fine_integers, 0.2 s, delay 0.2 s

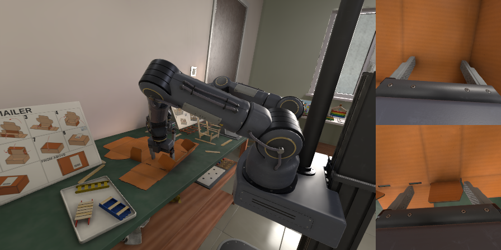R 644 -66 35, 0 0 -100, 99 10 0, 109. L 528 87 17, 3 -26 -97, -99 -12 0, 98. Base. Camera 31 728 461, 48 -82 -30, -85 -53 9
64411,-6626,3526,-21021,-23309,-15,10854,52786,8686,1683,22080,-19613,2917,9801,0,0,0

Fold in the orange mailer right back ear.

63190,-6671,4163,-20857,-23341,252,10854,52654,8757,810,22120,-19561,2841,9805,3,-5,-1
